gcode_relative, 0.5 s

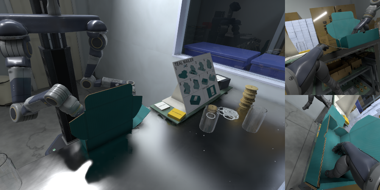R 484 -56 767, 17 -5 -99, 36 93 1, 74, tips 13 3 124, 20 93 125, 4 92 125, -13 93 121, -27 91 108. L 390 215 720, 46 -59 -66, -76 11 -64, 96, tips 15 36 106, 21 -129 107, 4 -131 109, -12 -131 104, -31 -125 84. Base. Camera 1018 -271 1275, -63 60 -49, 67 74 5

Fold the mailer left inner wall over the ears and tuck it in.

T2 G91 G1 X-0.7 Y-6.4 Z64.0 A17.8 B5.6 C-8.8 S96.0
